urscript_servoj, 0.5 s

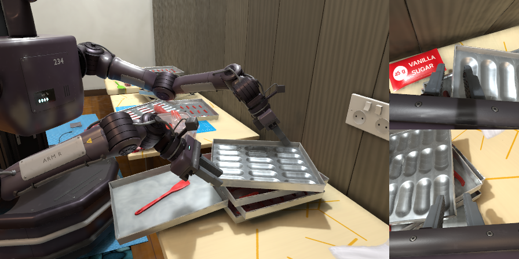R joints 49 20 -43 89 -45 -49 81, 672 0 106, 71 35 -61, 33 -93 -14, 28. L joints 65 25 -33 51 -49 -53 -95, 792 301 106, 64 12 -76, 33 -93 14, 28. Torso joints 145. Camera 868 -559 481, -39 84 -38, 91 42 0
servoj([0.8482, 0.3538, -0.7469, 1.5543, -0.7855, -0.8506, 1.4197]) # right
rq_move(189) # right
servoj([1.1279, 0.4400, -0.5742, 0.8892, -0.8514, -0.9210, -1.6582]) # left
rq_move(189) # left
set_torso([0.145])

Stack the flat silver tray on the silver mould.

servoj([0.8094, 0.4172, -0.6234, 1.6948, -0.9575, -0.8344, 1.4918]) # right
servoj([1.1315, 0.4419, -0.4096, 0.9990, -1.1329, -1.0177, -1.4946]) # left
